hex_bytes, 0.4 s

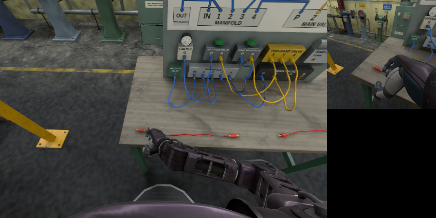R -72 565 220, -57 82 2, -1 -2 100, 18, tips 14 18 91, 14 61 91, 6 37 63, -8 34 56, -18 33 50. Base. Head 2 56. Camera 1445, 0 83 56, 100 0 0

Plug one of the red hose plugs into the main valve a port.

8097FB8057FD7FA7FDC6980080080080080080080080080080080080080080080077E9BD7FF800800
